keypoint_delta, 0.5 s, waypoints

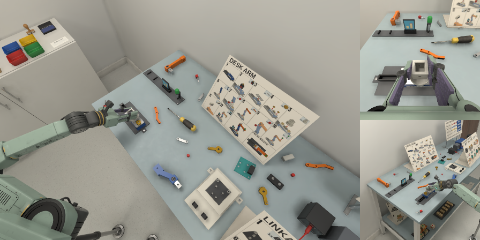R -279 704 460, 61 57 54, 66 1 -75, 32. Base. Camera 795, -5 86 50, 100 5 0

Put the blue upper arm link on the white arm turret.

R500500500491500512510500490 B500500500
